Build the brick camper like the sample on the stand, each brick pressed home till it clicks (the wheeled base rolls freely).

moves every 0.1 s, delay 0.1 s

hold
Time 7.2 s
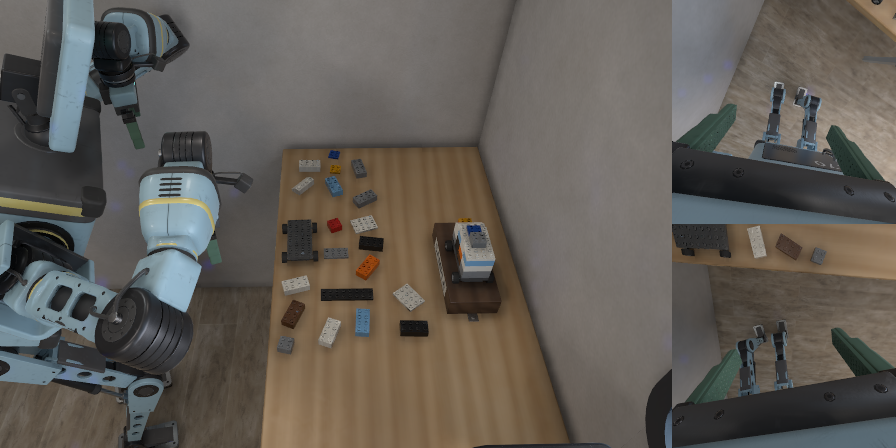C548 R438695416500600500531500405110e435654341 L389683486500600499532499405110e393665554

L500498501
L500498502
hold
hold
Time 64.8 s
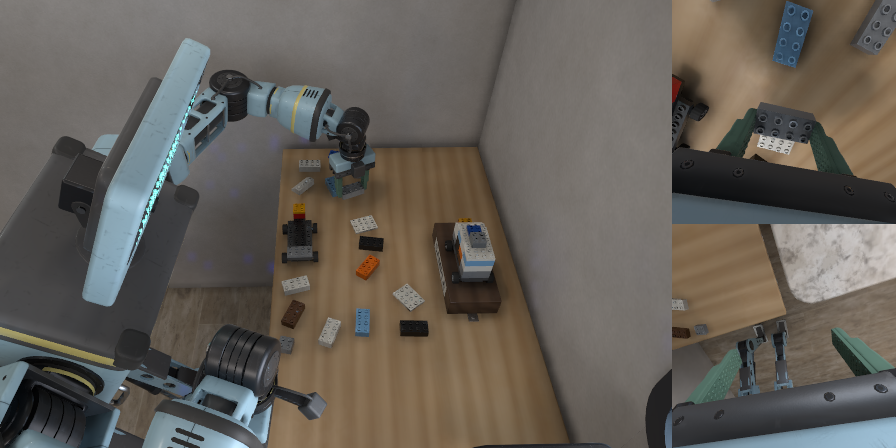C548 R472695323499600500493500400110e441654254 L508749505500600500592500539063e434683522

L455489470500512501500
L455492470499512501500
L457496471499512501500
L461501474500512501500
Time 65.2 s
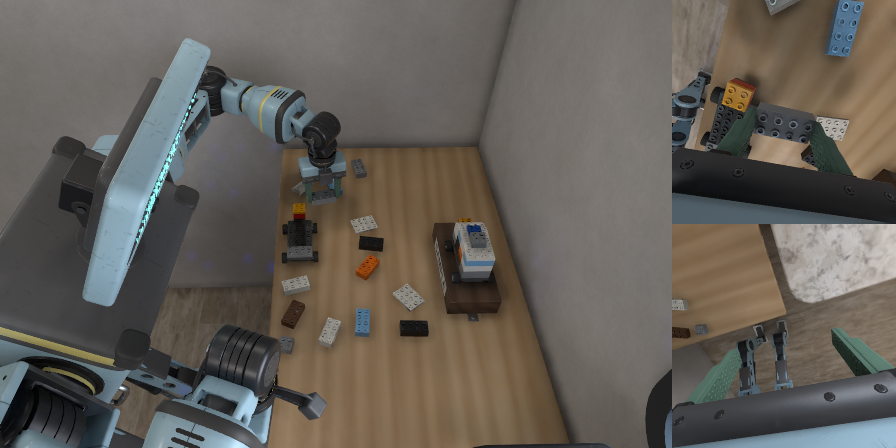C548 R472695323499600500493500400110e441654254 L489743492500600500598500521063e420683526

L471506481500510501500
L482509488499508501500
L492507494
L498503498
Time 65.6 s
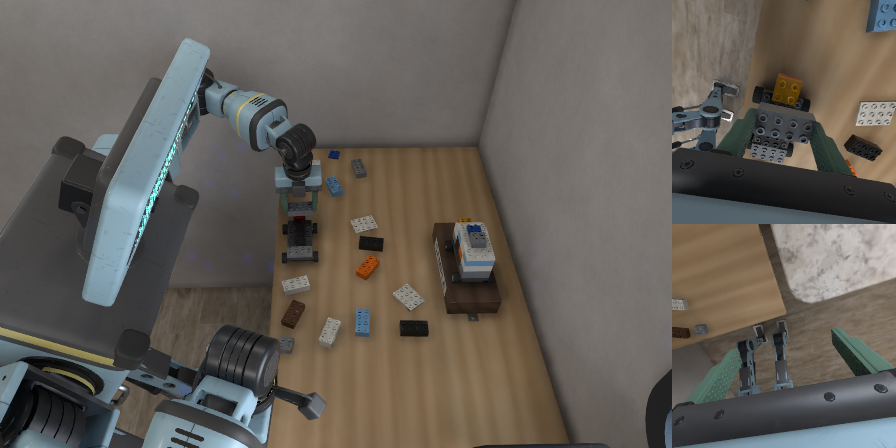C548 R472695323499600500493500400110e441654254 L476745483500600500600500506063e413683527

L500501500500500500500
hold
hold
L500502499
L501505499
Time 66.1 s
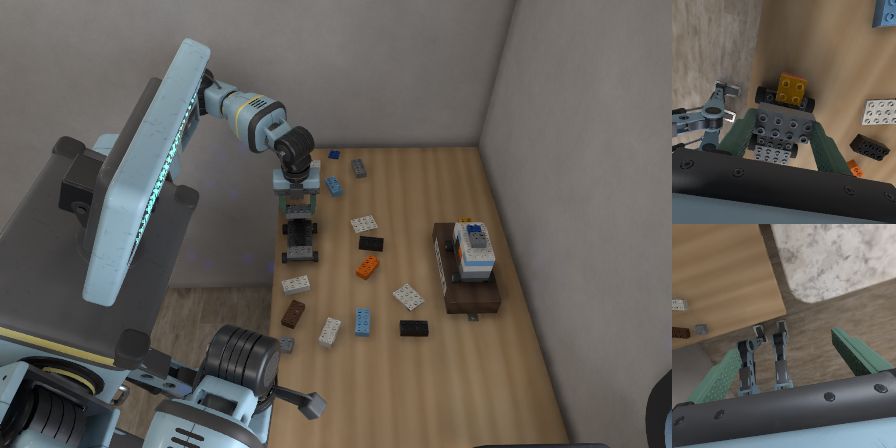C548 R472695323499600500493500400110e441654254 L476746483499600500600501505063e413683527

L501512500
L500517500
L500516501
L500511502
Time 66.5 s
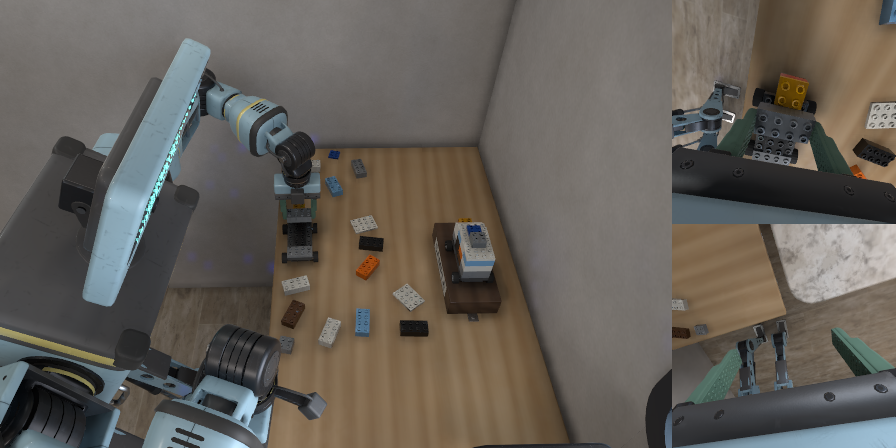C548 R472695323499600500493500400110e441654254 L476751483499600500600501505063e414683527

L500507502
L500505501
L500506500
L500508500
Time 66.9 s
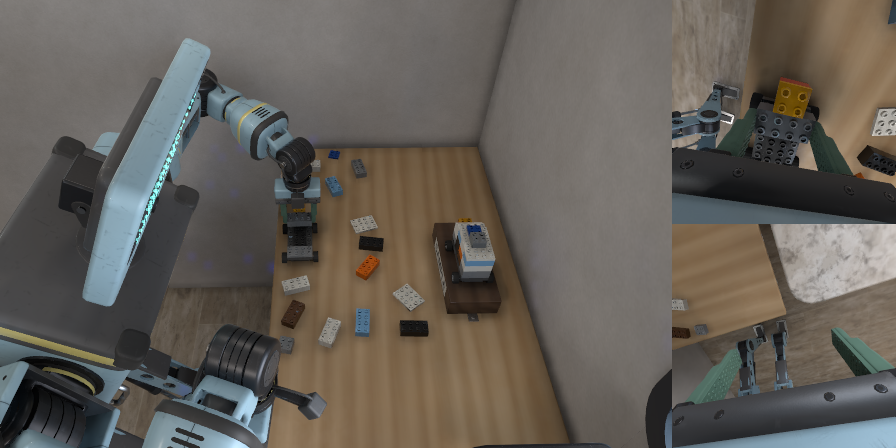C548 R472695323499600500493500400110e441654254 L476754483499600500600501505063e414684527

L500512500
L499513501500500501500
hold
L499513502500500501500
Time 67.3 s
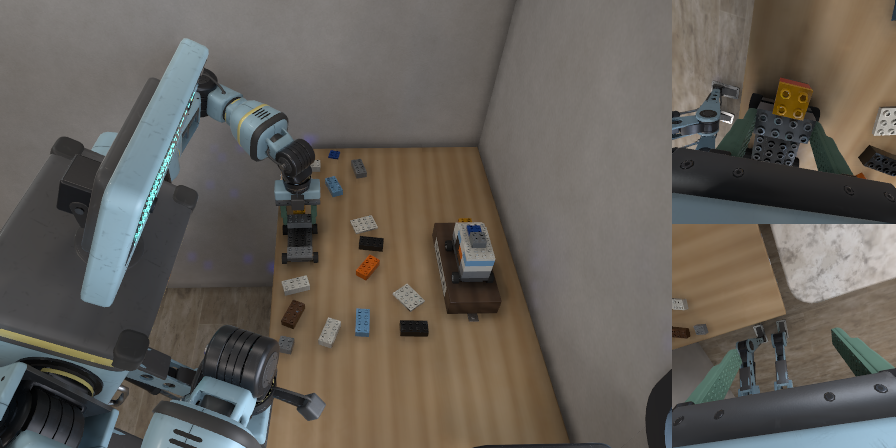C548 R472695323500600500493500400110e441654254 L476755483500600499600500505063e415684527

hold
hold
hold
hold
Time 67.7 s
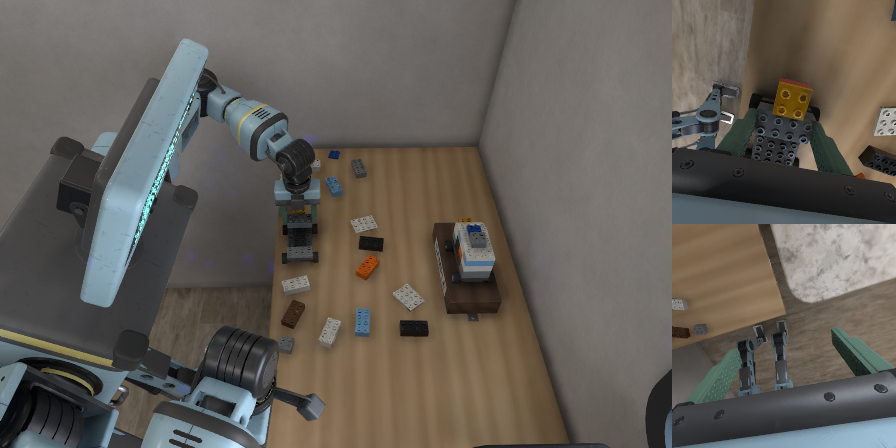C548 R472695323500600500493500400110e441654254 L476755483500600499600500505063e415684527

hold
L500507502
L500502502501500500514
L500501502
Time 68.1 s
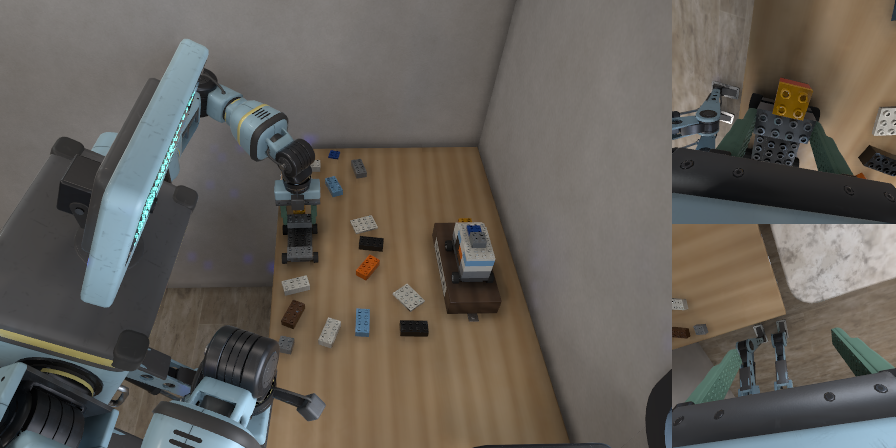C548 R472695323500600500493500400110e441654254 L476755483500600499600500505063e415684527

L500500500500500500500
hold
L500497500
L500489501
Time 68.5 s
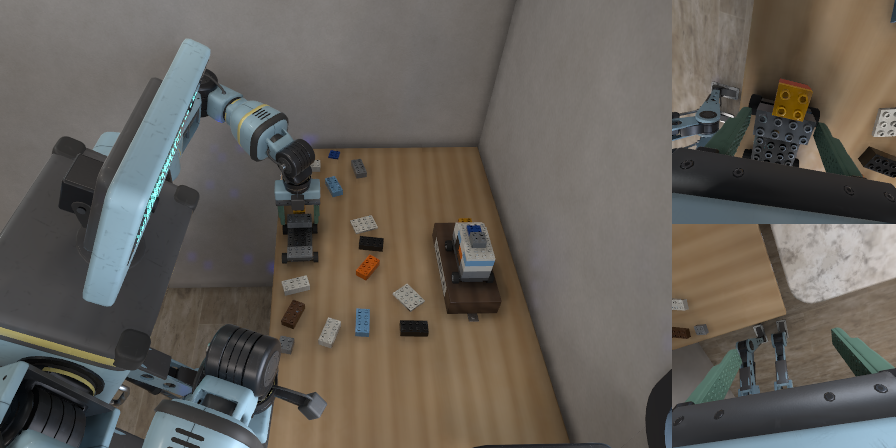C548 R472695323500600500493500400110e441654254 L476755483500600500600500505077e414684527

L502481498
L512477487
L523478474500501500500
Re500500500 L533485464e551493488
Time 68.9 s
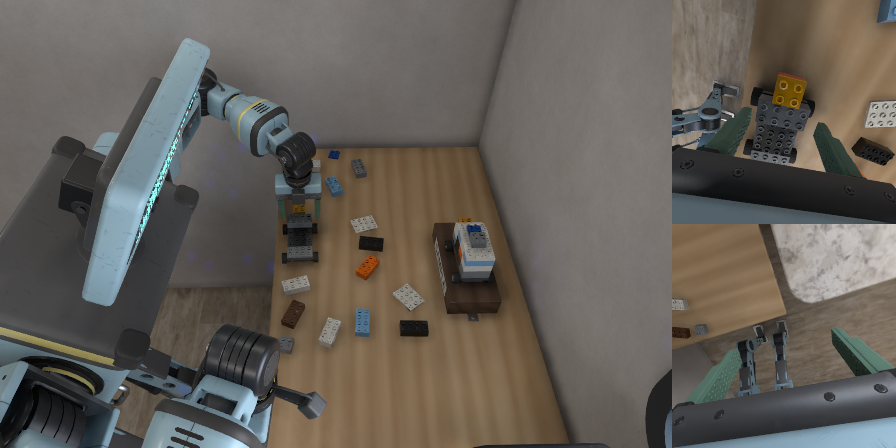C548 R472695323500600500493500400110e441654254 L478748481500600500600500505077e416683526

L538493458500501500500
L540497457
L539502456500501500500
L540503456500501500500
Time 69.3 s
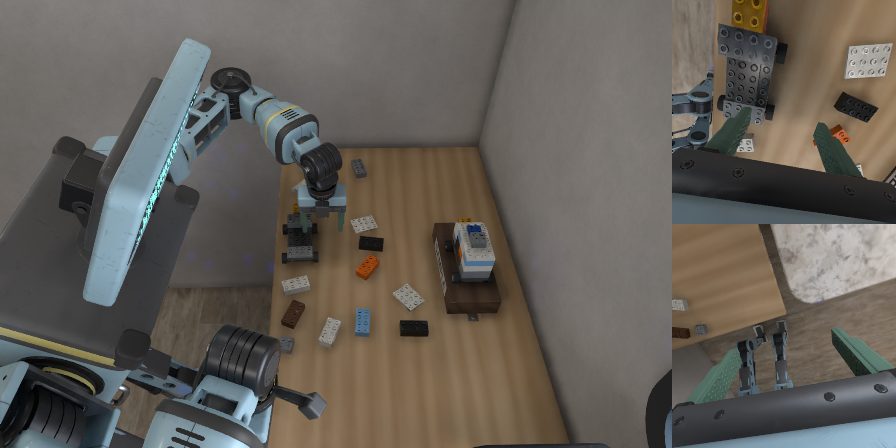C548 R472695323499600500493500400110e441654254 L494744464500600500600500504077e440681519

L540504455500501500500
L540506455500501500500e545499461
L539507456e541499458
L539507457500501499500
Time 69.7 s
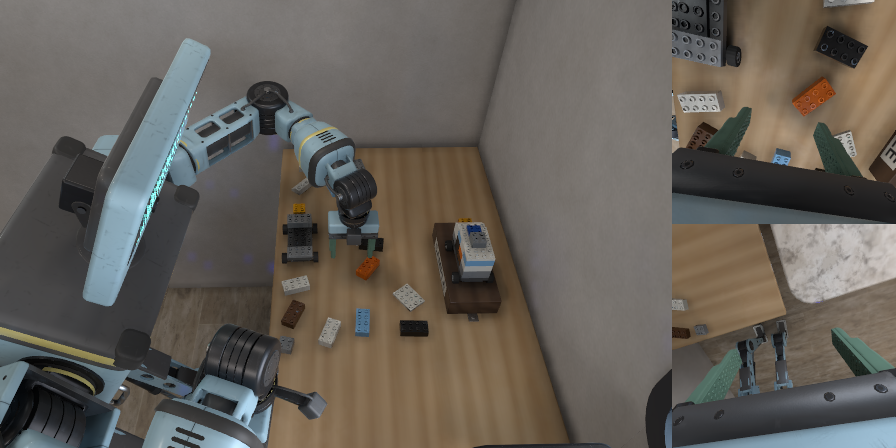C548 R472695323499600500493500400110e441654254 L512746445499600500600501502077e463680503

L540508457499502499503
L540510457
L539511457
L537512459500501499500
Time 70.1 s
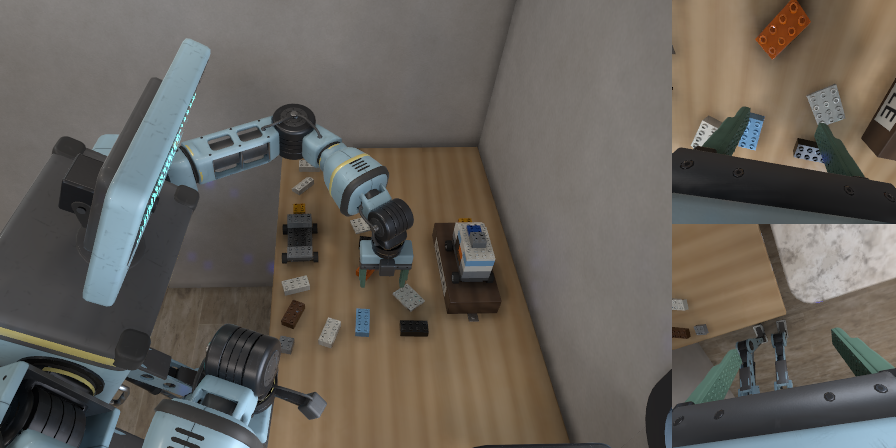C548 R472695323499600500493500400110e441654254 L529750426499600500600501500080e478683482

L533512464
L525512473500501499500
L517510483
L509507493
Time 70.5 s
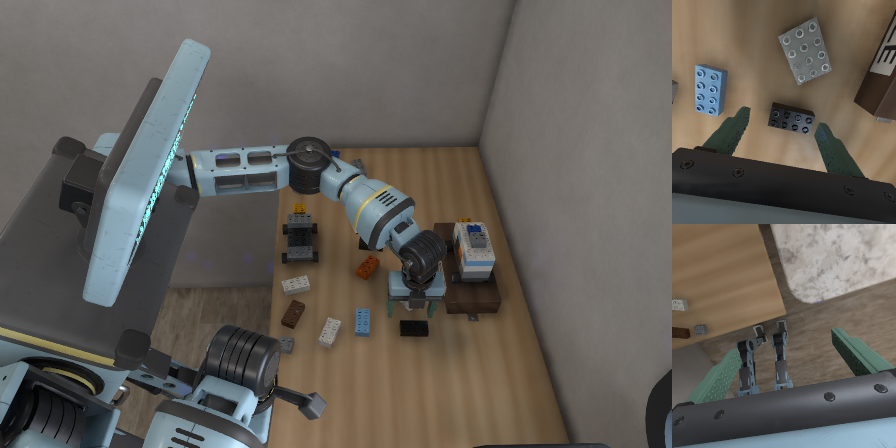C548 R472695323499600500493500400110e441654254 L543755410499600500600501499080e485687460

hold
hold
hold
hold
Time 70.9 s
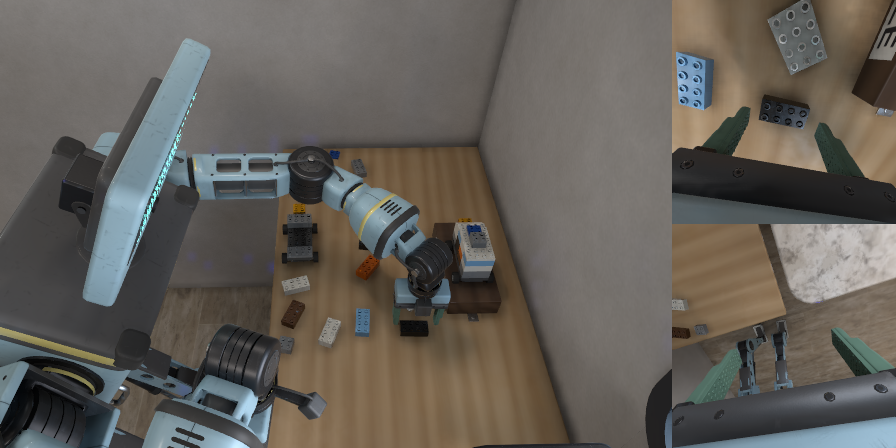C548 R472695323499600500493500400110e441654254 L545757408500600500600500499080e486688456

hold
L500507500
L500514499500501500500
L500518499
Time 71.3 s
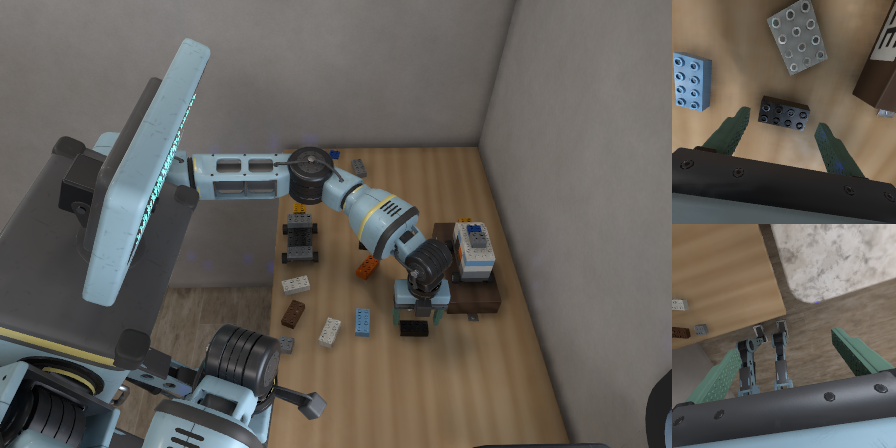C548 R472695323499600500493500400110e441654254 L545759408500600500600500499080e486689456

L500517499
L500512500
L500506500500500500460
L500502500500500500460
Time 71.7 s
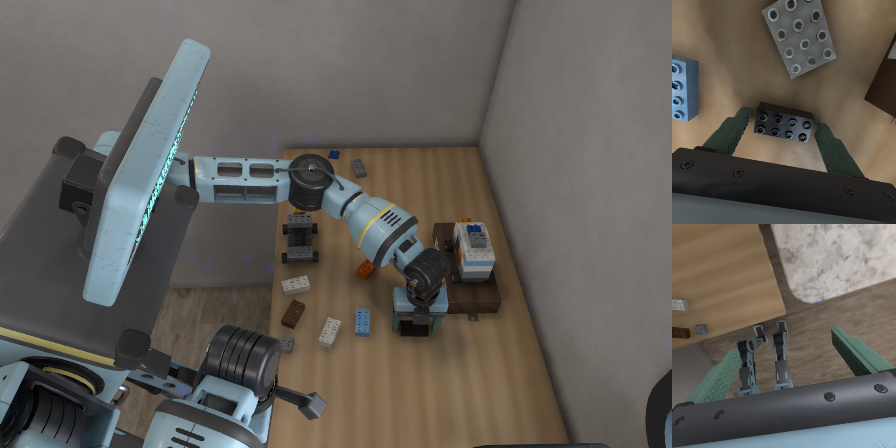C548 R472695323499600500493500400110e441654254 L545765408500600500600500498079e486693455

L500501500500500500460
L500500500500500500490
L500499500500500500490
L500492500500500500490
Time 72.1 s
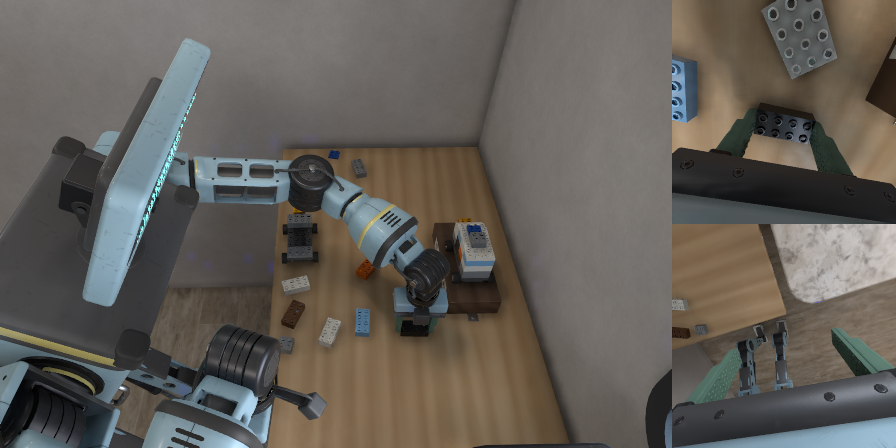C548 R472695323499600500493500400110e441654254 L545765408500600500600500498063e486693454

L498484502
L487477513500499500500
L475474526
L464477537e485480558
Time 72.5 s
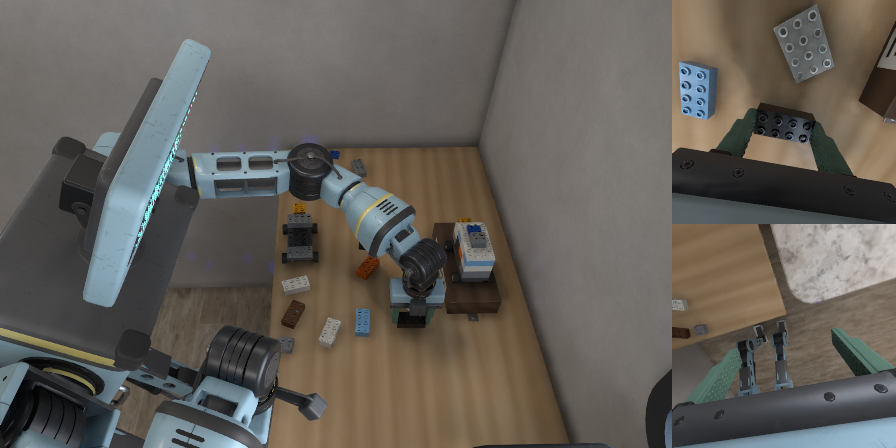C548 R472695323499600500493500400110e441654254 L541757411501600500600499499063e485689460

L458483542500499501500
L455488545
L454491545500499501500
L454493546500498501500
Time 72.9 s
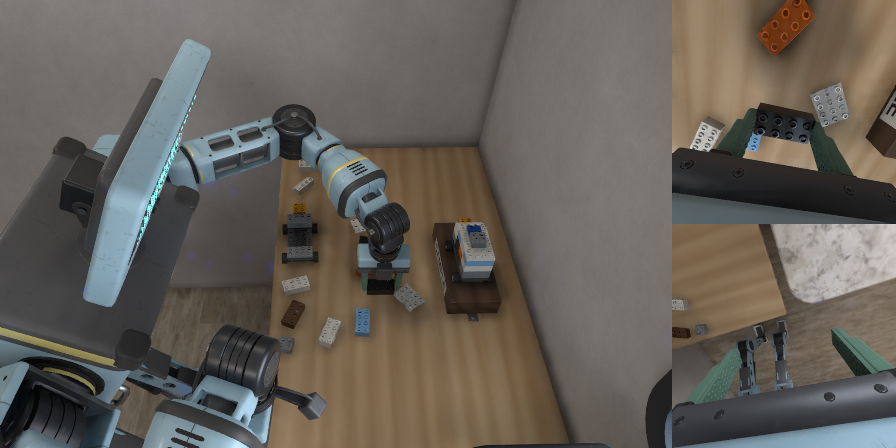C548 R472695323499600500493500400110e441654254 L523750429501600500600499500063e476683485

L454494546
L454495546
L454496546500499501500e451496542
L453497545
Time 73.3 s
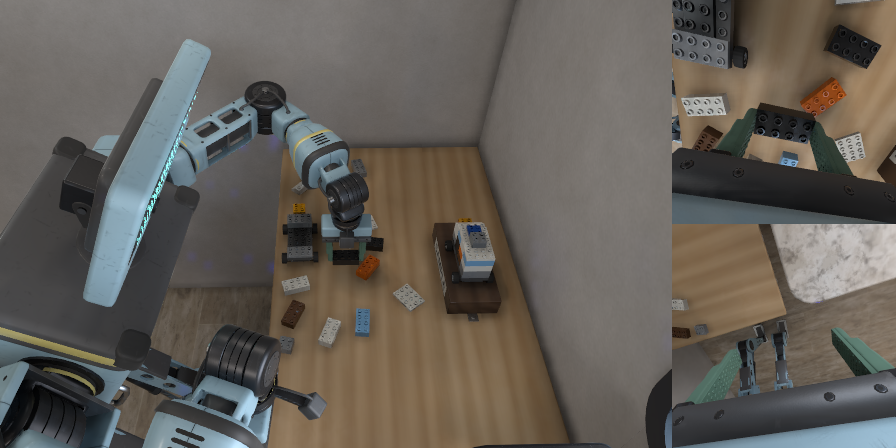C548 R472695323499600500493500400110e441654254 L503748449500600500600500502063e459682507

L454498545501499500500
L457500543501499500500
L461500538500499501500
L469502529500499501500
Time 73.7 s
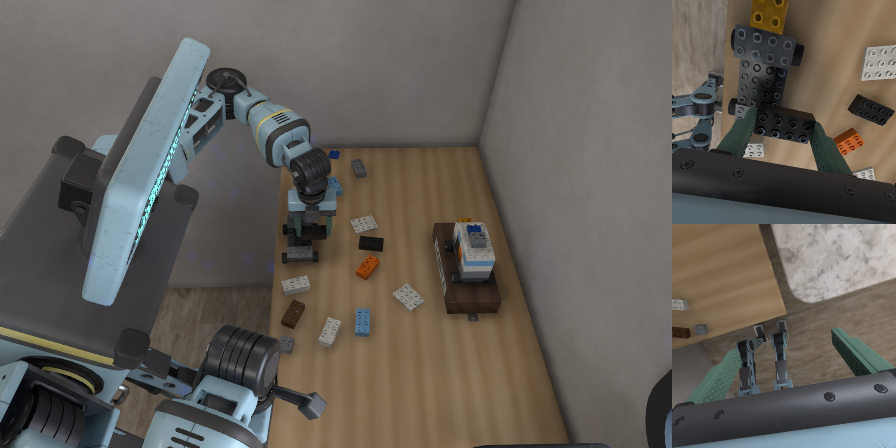C548 R472695323499600500493500400110e441653254 L484747467501600500600499503063e434682522

L479503520
L490502511
hold
hold
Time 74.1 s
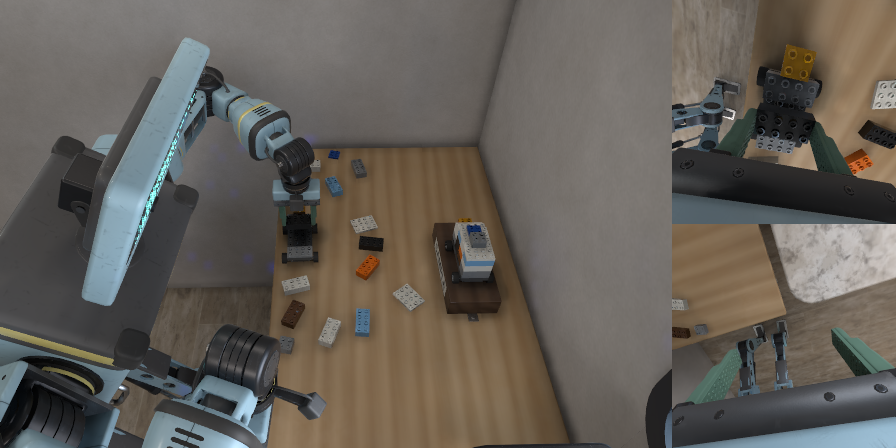C548 R472695323499600500493500400110e441653254 L476747475500600500600500504063e419683526

hold
L500508499
L500515499
L501515500
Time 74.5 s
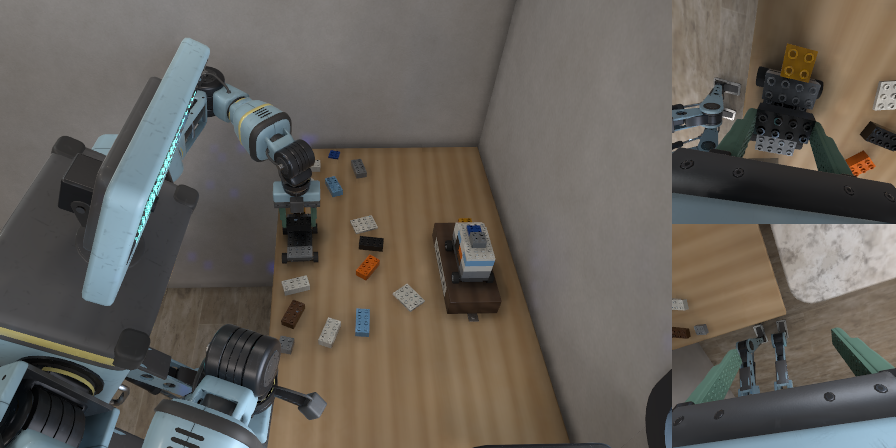C548 R472695323499600500493500400110e441653254 L476750475500600500600500504063e420683526

L501510501
L500507502
L500506502
L500506501
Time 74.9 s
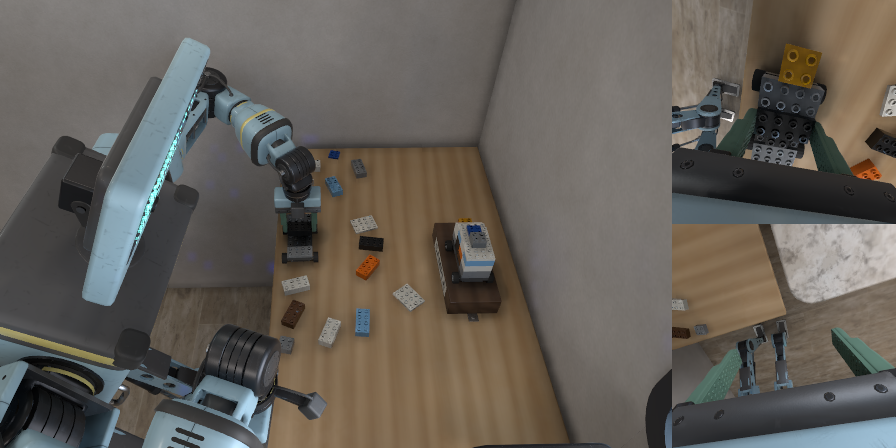C548 R472695323499600500493500400110e441653254 L477754475500600500600500504063e420684526

L499508499
L499512499500499501500
L499513500
L499513501
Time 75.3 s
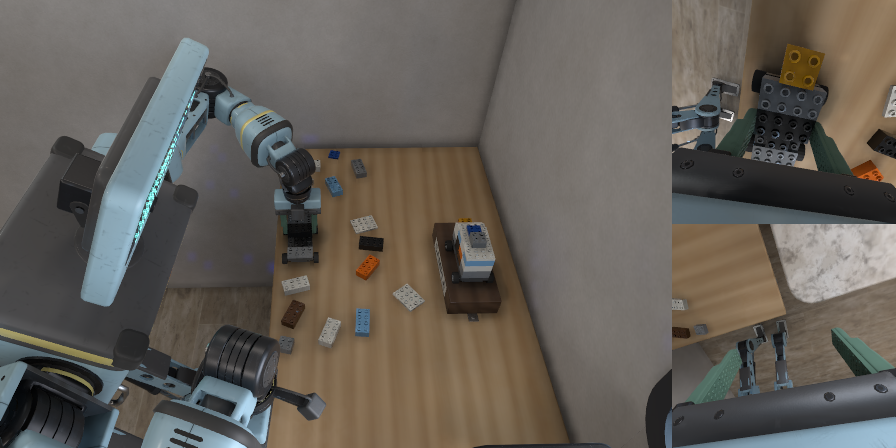C548 R472695323500600500493500400110e441653254 L477755475500600500600500504063e421684526

L499513502500500501500
hold
hold
hold
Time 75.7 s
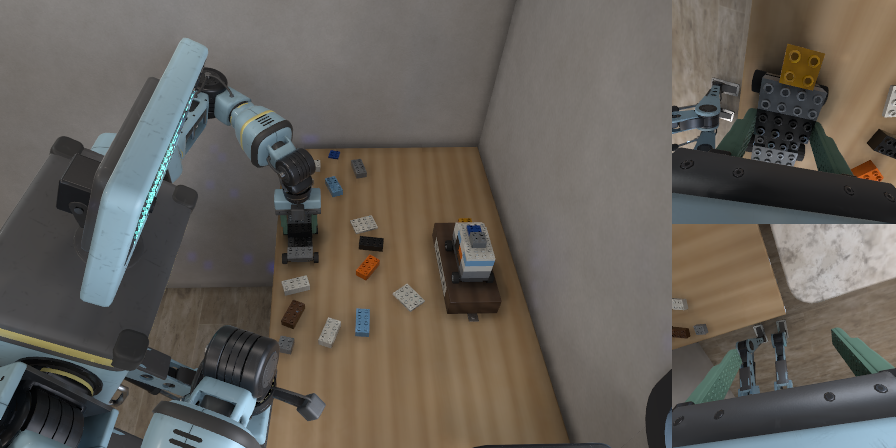C548 R472695323500600500493500400110e441653254 L477755475500600500600500504063e421684526

L499507502
L499502502500500500514
L500501501
L500501500
